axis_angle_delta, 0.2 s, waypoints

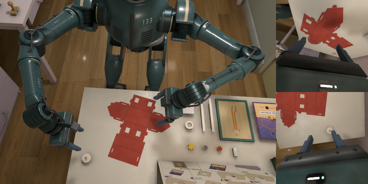R 606 -133 136, 1 40 -92, 99 13 6, 63. L 442 148 110, 0 -51 -86, 98 15 -9, 102. Base. Camera 820 92 944, -48 -4 -88, -12 99 3

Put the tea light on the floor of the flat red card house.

right position: 1.8 0.5 -1.9; rotation: 0.23 0.16 -0.96 8.9
left position: 0.0 0.0 -1.2; rotation: -0.28 -0.27 -0.92 8.7
base: 0.0 0.0 0.0
